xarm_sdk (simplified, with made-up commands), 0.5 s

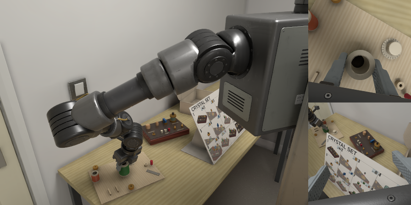R 494 -161 401, 25 80 -54, 97 -21 14, 110. L 373 454 56, 37 19 -91, 47 -88 0, 44. Base. Camera -420 532 709, 87 -25 -42, -29 -96 -3
right.set_servo_cartesian([493.5, -160.6, 400.8, 165.8, -56.1, 89.8])
right.set_gripper_position(850)
left.set_servo_cartesian([373.4, 453.8, 55.9, 179.8, -24.3, 27.9])
left.set_gripper_position(338)
base.move(0.0, 0.0, 0.0)

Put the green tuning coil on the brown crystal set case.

right.set_servo_cartesian([493.4, -160.9, 400.9, 165.7, -56.1, 89.9])
left.set_servo_cartesian([405.9, 433.0, 96.0, 179.8, -24.4, 24.5])
left.set_gripper_position(314)
